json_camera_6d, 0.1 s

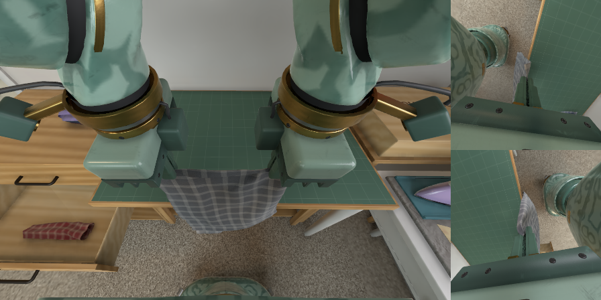R 78 29 256, 0 53 85, -1 85 -53, 3. L -87 30 257, 0 54 84, 0 -84 54, 2. Base. Head 0 52. Camera 1281, 0 -62 -78
{"right": {"position": [0.078, 0.029, 0.256], "rotation": [1.000, 0.007, 0.000, -0.005, 0.849, -0.528], "gripper": 0.003}, "left": {"position": [-0.087, 0.030, 0.257], "rotation": [-1.000, 0.001, 0.002, 0.000, -0.845, 0.535], "gripper": 0.002}, "base": [0.000, 0.000, 0.000], "head": [0.002, 0.901]}

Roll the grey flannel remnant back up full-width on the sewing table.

{"right": {"position": [0.078, 0.029, 0.256], "rotation": [1.000, 0.006, 0.000, -0.005, 0.849, -0.528], "gripper": 0.005}, "left": {"position": [-0.088, 0.030, 0.257], "rotation": [-1.000, 0.001, 0.002, 0.000, -0.845, 0.535], "gripper": 0.002}, "base": [0.000, 0.000, 0.000], "head": [0.002, 0.902]}
